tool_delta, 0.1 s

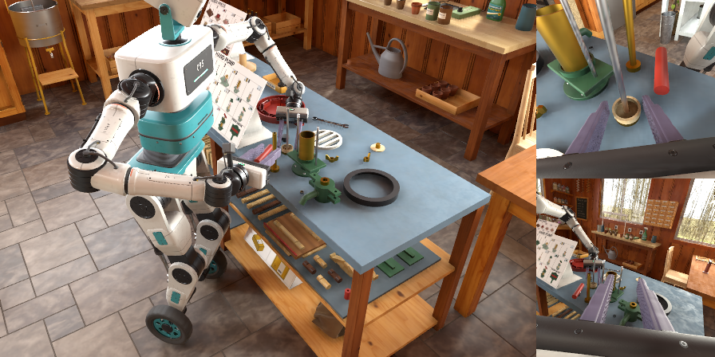R -5 700 1087, 46 14 88, 89 0 -46, 40. L 68 1007 1602, -16 57 -81, -98 0 19, 58. Base. Camera 1037, -1 59 81, 100 1 0

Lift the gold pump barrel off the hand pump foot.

R500500500500500500500 L500500490500500500500 B500500500
